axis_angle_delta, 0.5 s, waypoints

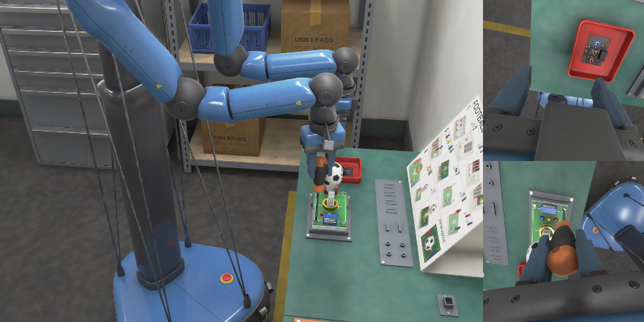R 492 110 208, 0 -1 -100, -57 -82 0, 33. L 340 407 116, 1 0 -100, 59 -81 0, 84. Base. Camera 1123 -775 1045, -57 56 -60, 72 70 -3

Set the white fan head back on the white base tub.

right position: 0.0 -0.2 -0.6; rotation: 0.00 0.00 -1.00 67.9; gripper: 0.0
left position: 0.1 0.0 -0.1; rotation: -0.26 0.97 0.01 0.1
base: 0.0 0.0 0.0
